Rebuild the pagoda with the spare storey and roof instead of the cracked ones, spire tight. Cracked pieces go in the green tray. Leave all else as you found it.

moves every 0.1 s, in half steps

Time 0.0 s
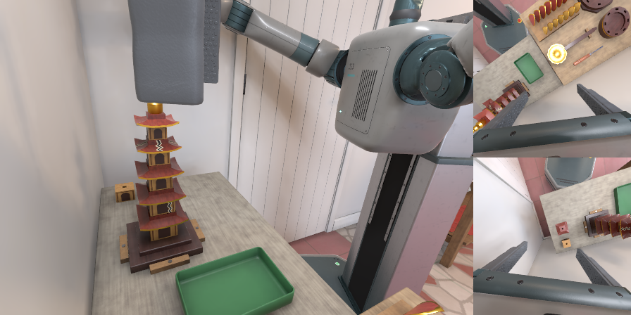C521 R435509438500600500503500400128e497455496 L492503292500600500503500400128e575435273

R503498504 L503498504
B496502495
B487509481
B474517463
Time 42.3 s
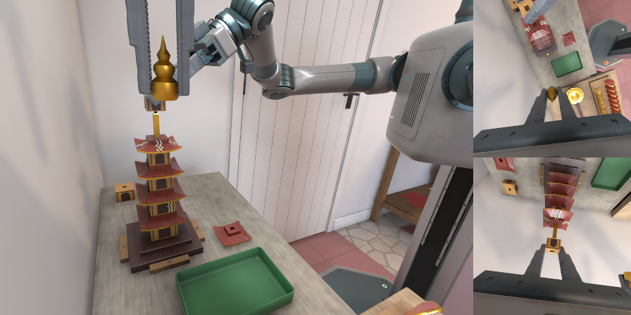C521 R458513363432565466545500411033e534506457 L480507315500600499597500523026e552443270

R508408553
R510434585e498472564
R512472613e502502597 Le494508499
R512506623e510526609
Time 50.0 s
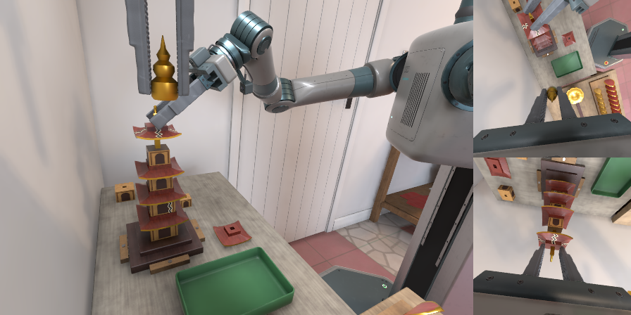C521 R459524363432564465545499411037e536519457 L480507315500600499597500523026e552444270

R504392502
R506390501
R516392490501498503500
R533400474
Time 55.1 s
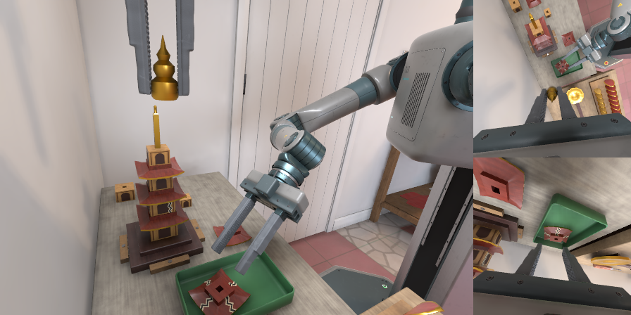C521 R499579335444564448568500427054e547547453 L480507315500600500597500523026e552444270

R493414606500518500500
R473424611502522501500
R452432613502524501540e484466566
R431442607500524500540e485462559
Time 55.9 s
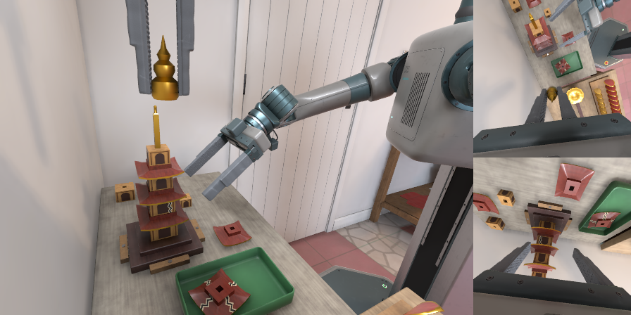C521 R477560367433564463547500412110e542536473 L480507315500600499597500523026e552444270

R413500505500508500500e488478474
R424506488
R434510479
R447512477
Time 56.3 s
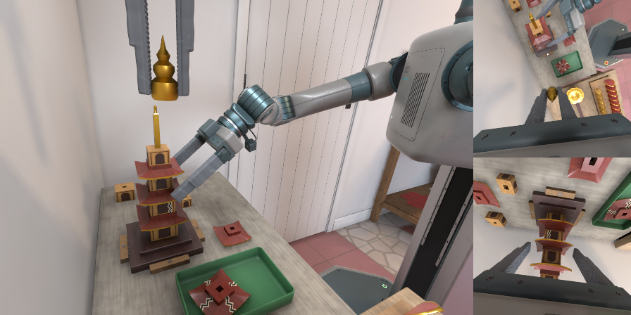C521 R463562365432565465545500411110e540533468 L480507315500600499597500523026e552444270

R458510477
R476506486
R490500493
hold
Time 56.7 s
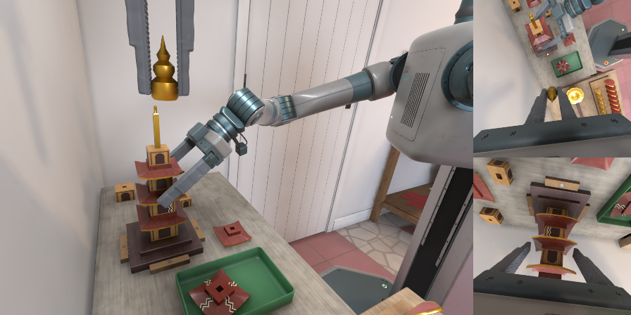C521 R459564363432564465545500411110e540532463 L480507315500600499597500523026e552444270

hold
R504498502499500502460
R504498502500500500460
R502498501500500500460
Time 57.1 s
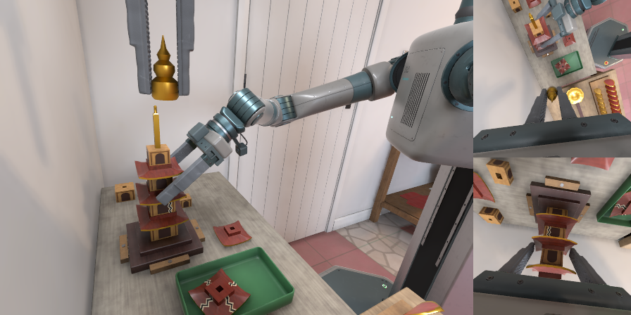C521 R459563363432564465545500411091e540533463 L480507315500600499597500523026e552444270

R501498503500500500490
R501498503502500501490
R501498503502500501490
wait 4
R504480502
R504458502
R502426501e486458498
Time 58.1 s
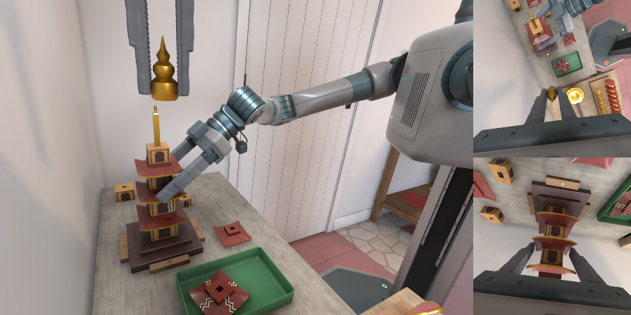C521 R459561363432564466545500411091e540531463 L480507315500600499597500523026e552444270

R504406502e481444498
R504390502e480436495 L504496502
R504386502e482434491
R504386502e485434490
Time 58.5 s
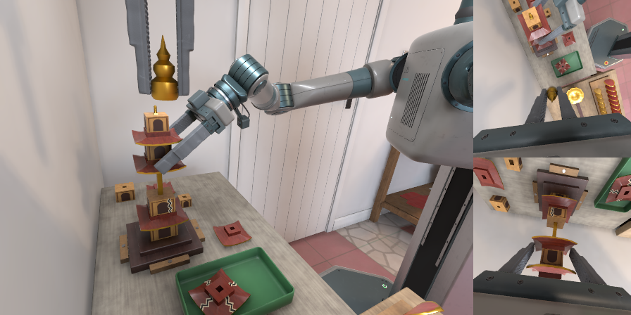C521 R459544363432565466545500411091e536521463 L480507315500600499597500523026e552444270

R504388502e486432489
R504388502e488432492
R504388502e490432489
R504386502e492432485
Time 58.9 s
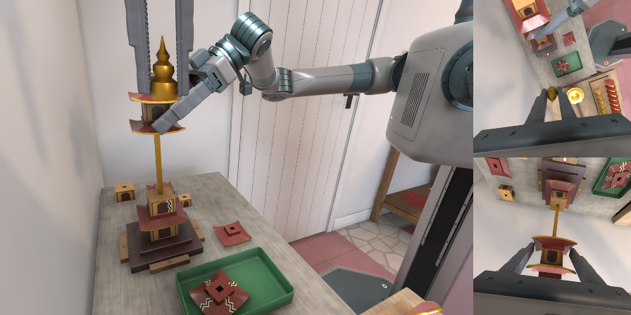C521 R459525363432564466545500411091e534508462 L480507315500600499597500523026e552444270

R506388505e495430493
R516394521
R531404542
R548436570
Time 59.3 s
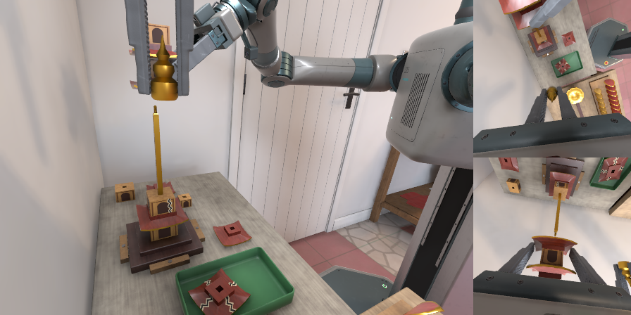C521 R461506366432564466545501411091e533497463 L480507315500600500597500523026e552444270

R560468591
R567506601
R567536601498502499500
R559570590
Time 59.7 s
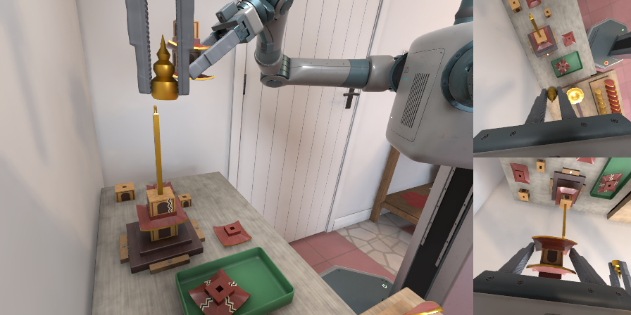C521 R472505382431564465545500411091e535500479 L480507315500600500597500523026e552444270

R549592577e526576584
R541610562e531582575
R535620552e534586563
R530624543e537590553
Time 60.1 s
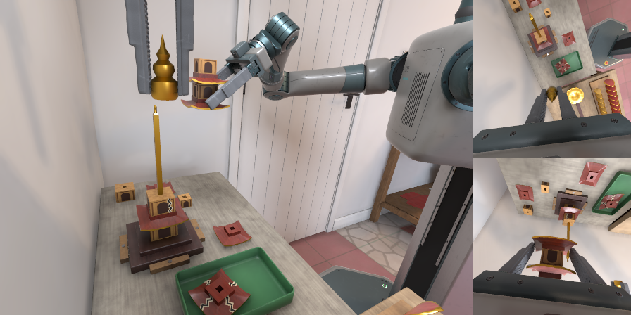C521 R479523394431564466544500410091e540514493 L480507315500600499597500523026e552444270

R526626539
R522626533
R519628529
R518628527
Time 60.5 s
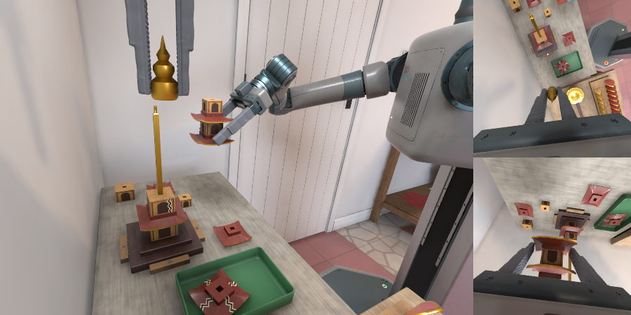C521 R483545400431564466544500410091e548530501 L480507315500600499597500523026e552444270

R516628526e550580526
R516628523e550574524
R515626520e550570520
R514622518e550568515
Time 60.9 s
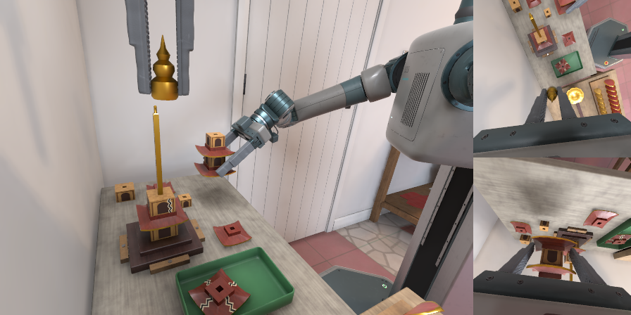C521 R485569404431564466544500410091e557544505 L480507315500600499597500523026e552444270

R510610516e545560508
R507586512e535546506
R506562510502502501500e525532503
R506534505
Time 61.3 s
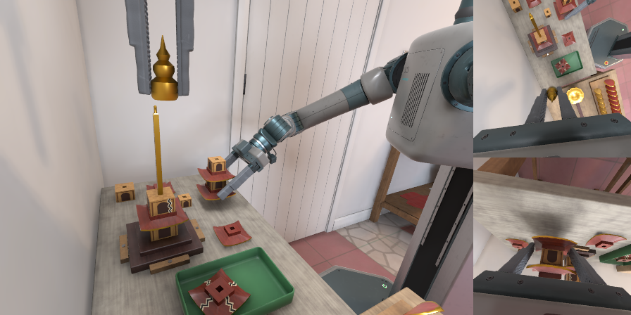C521 R486586406431564466544500410091e564554507 L480507315500600499597500523026e552444270

hold
hold
hold
R502514501
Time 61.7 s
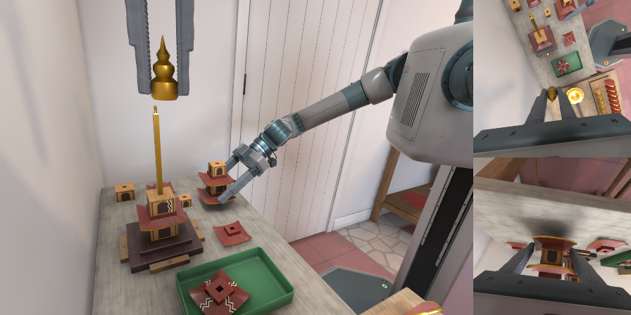C521 R487588406431564467544501410091e564555507 L480507315500600499597500523026e552444270

R502530501
R504540502
R504532502
R504520502
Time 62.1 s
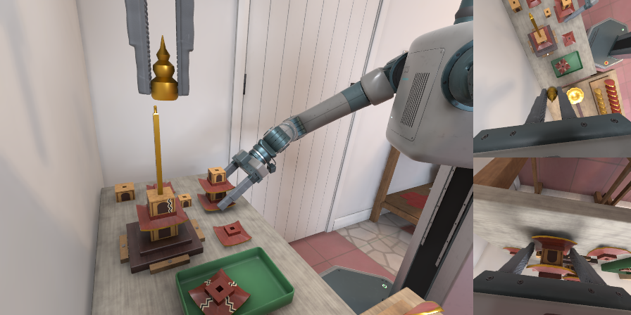C521 R487594406431564467544501410091e567558506 L480507315500600499597500523026e552444270

hold
R502500501
hold
hold
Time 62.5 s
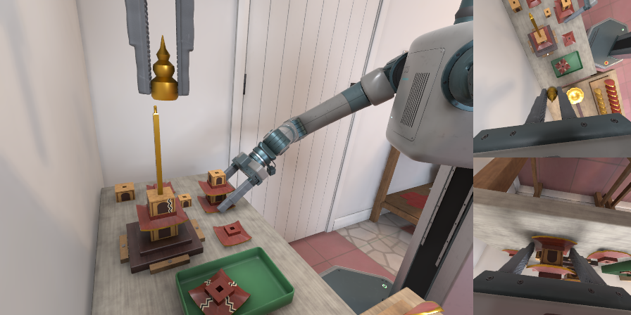C521 R487595406431564467544501410091e567559506 L480507315500600499597500523026e552444270

R502498501500500500519
hold
hold
hold
R511492505
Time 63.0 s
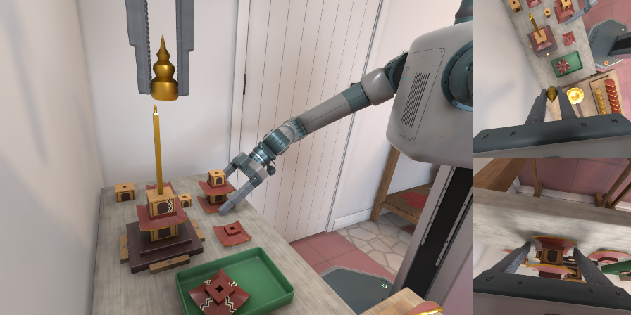C521 R487595406431564467544501410110e567559506 L480507315500600499597500523026e552444270

R528482516
R551464527
R573446537e520484550
R577422535e511474550
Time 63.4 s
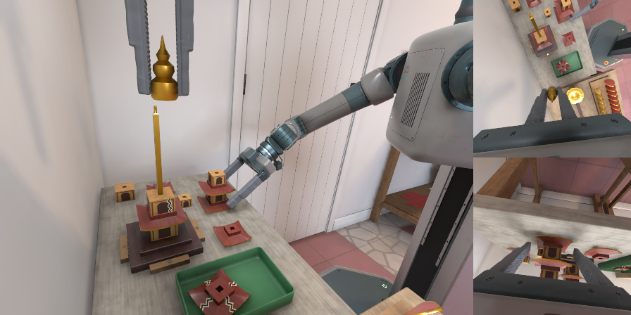C521 R494590410431564467544501410110e570558511 L480507315500600499597500523026e552444270

R566400525e492460536
R533388500500498500500e463450507
R492388476e438442477
R456396452e422438449
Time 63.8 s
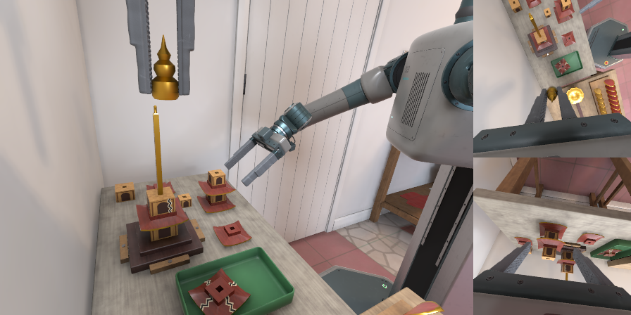C521 R501572411431564466544501410110e566550514 L480507315500600499597500523026e552444270

R435408437e419440432
R426426424500500500466e425448417
R424446410e433460408
R426472400e445474398
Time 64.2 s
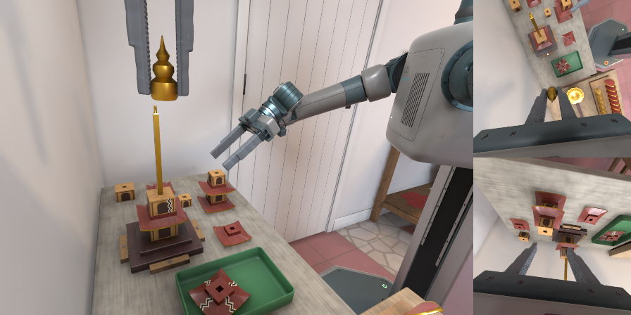C521 R488559398431565466545501410076e552540500 L480507315500600499597500523026e552444270

R431498394e456488392
R438518393e469500394
R442528399e478504398
R445532407e485504406
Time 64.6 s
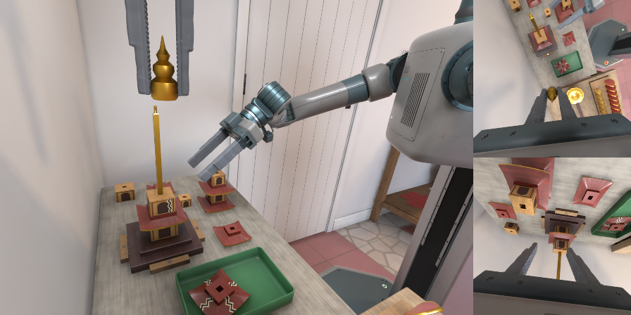C521 R476561379432565466544500410076e545538481 L480507315500600499597500523026e552444270

R445532420499498502500e489504417
R447528435e491500427
R446524450e494496439
R448518464
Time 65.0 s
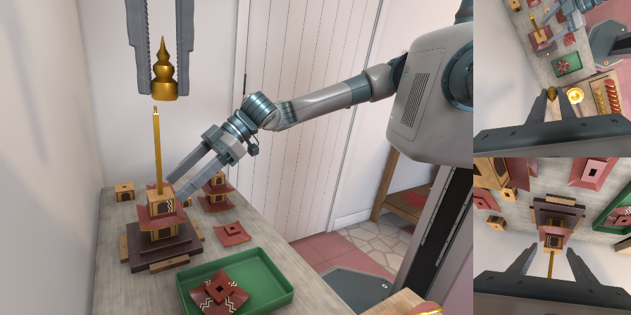C521 R465566367432565466545500411076e543538468 L480507315500600499597500523026e552444270

R453514473
R466510484
hold
hold
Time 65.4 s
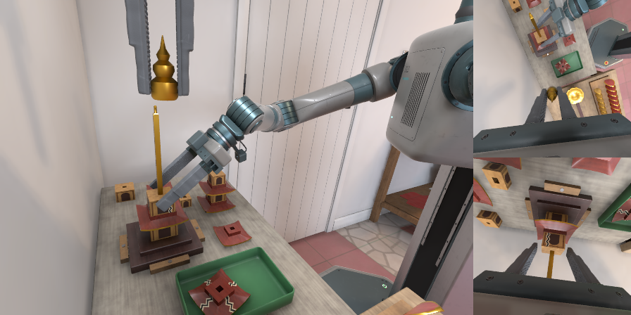C521 R458568363432565466545500411076e542537462 L480507315500600499597500523026e552444270

R502498501
R502498501500500500460
R502498501500500500460
R502498501500500500460
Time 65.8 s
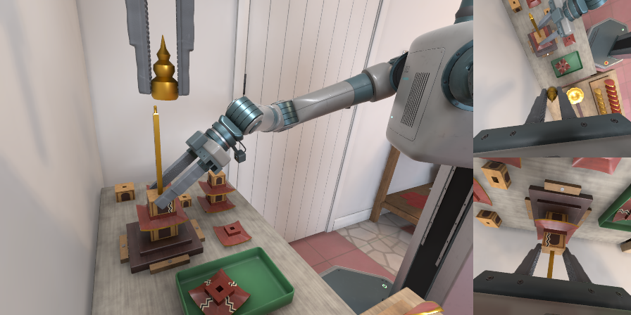C521 R458568363432564466545500411051e542537462 L480507315500600499597500523026e552444270

R503498504499502502490
R504498502499500502490
R504498502500500500490
hold
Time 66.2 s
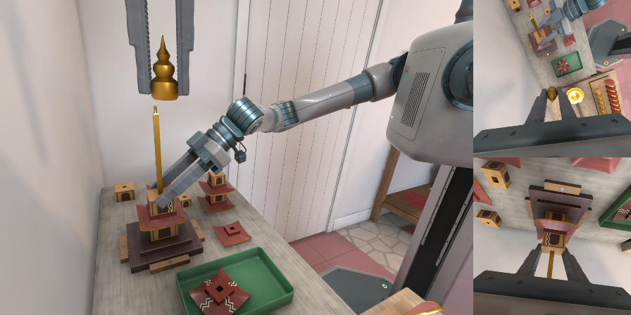C521 R458568363431564466545501411051e542537462 L480507315500600499597500523026e552444270

hold
hold
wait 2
R502476501
R502452501
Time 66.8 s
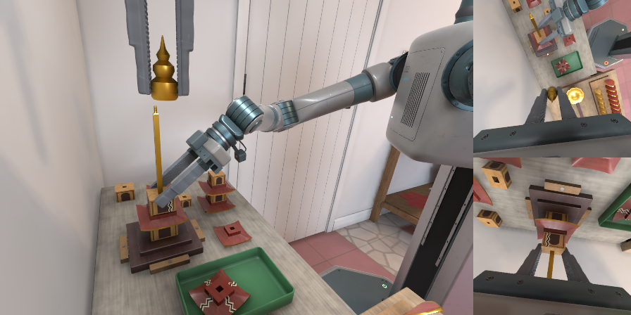C521 R458567363432564466545500411051e542537462 L480507315500600499597500523026e552444270

R502420501
R504402502e479446499
R504392502e477436498
R502388501e478434494
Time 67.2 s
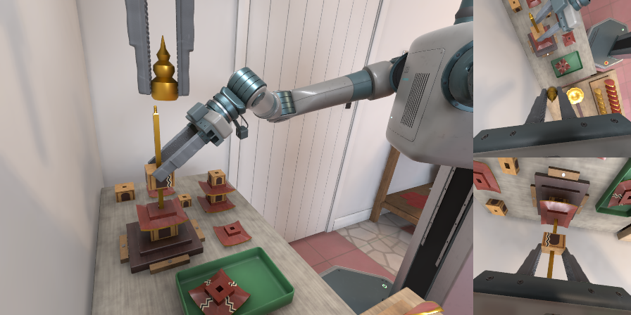C521 R458550363432564466545500411051e538528462 L480507315500600499597500523026e552444270

R502388501e481432493
R504388502
R504390502
R504390502
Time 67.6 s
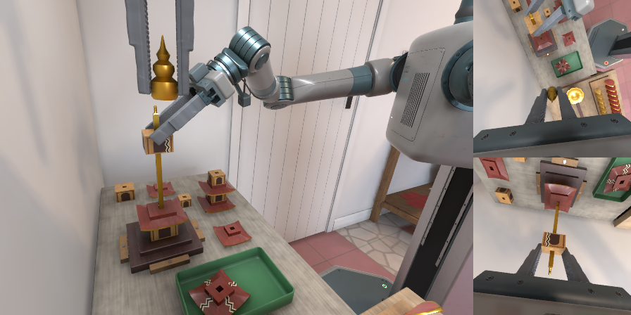C521 R458531363432564466545500411051e535516461 L480507315500600499597500523026e552444270

R504390502
R504390502
R504388500e493428483
R510390498e495428487
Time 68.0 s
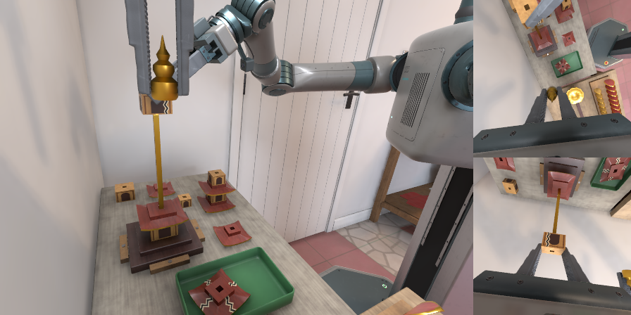C521 R459512363432564466545500411051e533505458 L480507315500600499597500523026e552444270

R529398490499498502500e496432485
R554412480499496502500
R583440467500494500500
R602468458500492500500
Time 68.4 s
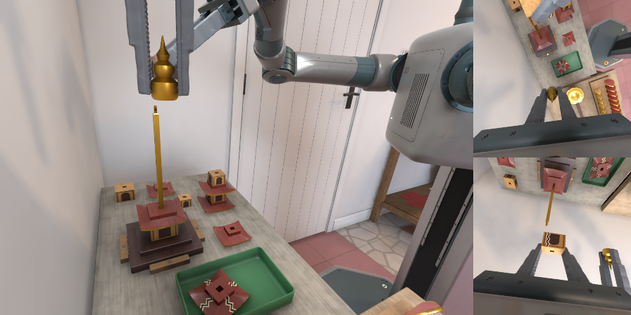C521 R468498358432564464547500412051e533494456 L480507315500600499597500523026e552444270

R613504455500492500500
R611534454500490500500
R600566457500490500500
R588586460500488500500
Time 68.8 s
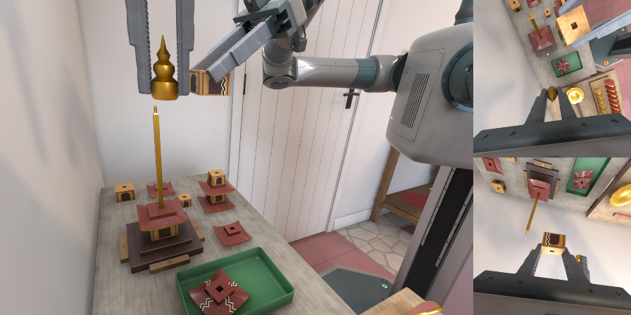C521 R487505350434564460552501415051e533499453 L480507315500600499597500523026e552444270

R574604467501488498500e506570496
R565612471501488498500e509574500
R556616476501488498500e511576505
R551620478500490500500
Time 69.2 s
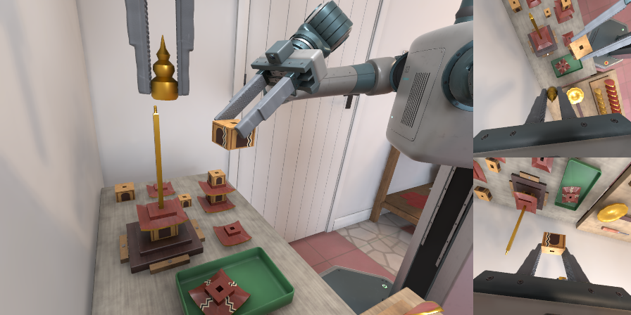C521 R498525344437564456558501419051e535511453 L480507315500600499597500523026e552444270

R545622480500490500500
R543622481500490500500
R540622482501488498500
R537624482498488499500e525578512
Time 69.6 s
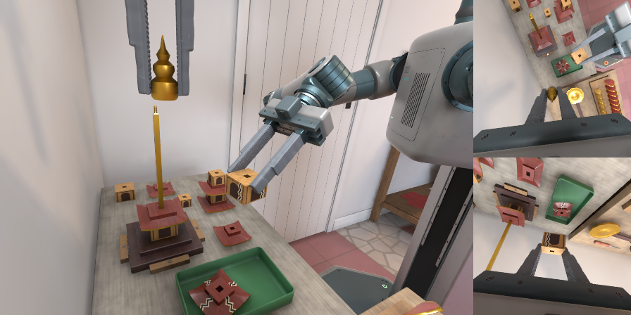C521 R504547340440564452563501423051e538527454 L480507315500600499597500523026e552444270

R535624483498490499500
R531624486500490500500
R528618487500490500500
R526608488500492500500e528560507
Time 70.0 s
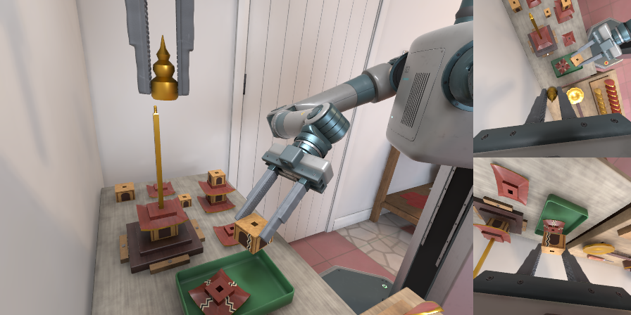C521 R509570338443564448568501426051e543540456 L480507315500600499597500523026e552444270

R521584493500494500500
R516560494
R510532498
R504512500500498500500
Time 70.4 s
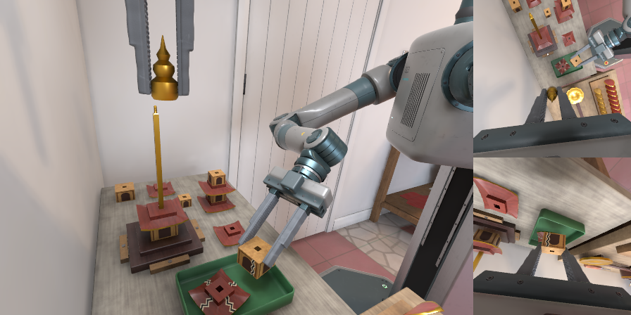C521 R511580336444564447569501428051e547547456 L480507315500600499597500523026e552444270

hold
hold
hold
R502512501
R501528498
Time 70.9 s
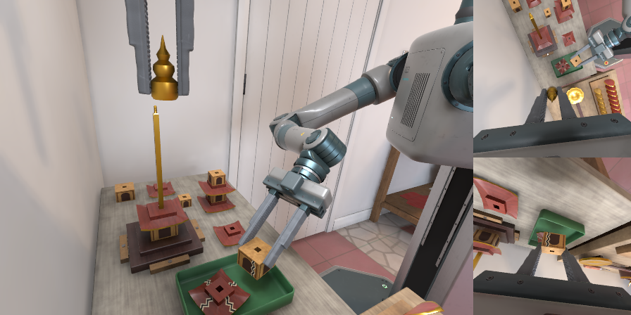C521 R511581336445564447570501428051e547547456 L480507315500600499597500523026e552444270

R499540497500502500500
R499542497
R500536500
R502528501
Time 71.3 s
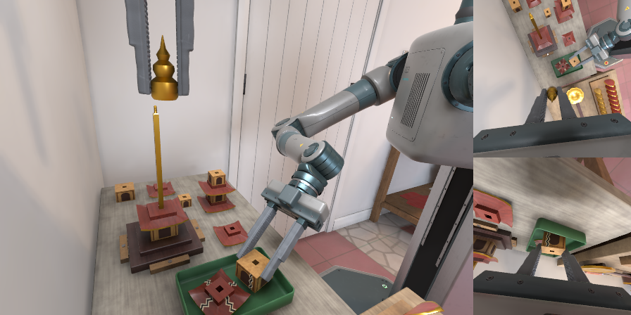C521 R511588336444564447569501428051e550552456 L480507315500600499597500523026e552444270

Re502502501
hold
hold
hold
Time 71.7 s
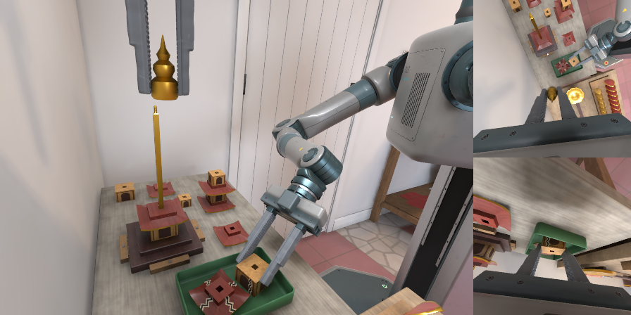C521 R511590336444564447569501428051e550552456 L480507315500600499597500523026e552444270

R502498501500500500517
hold
hold
hold
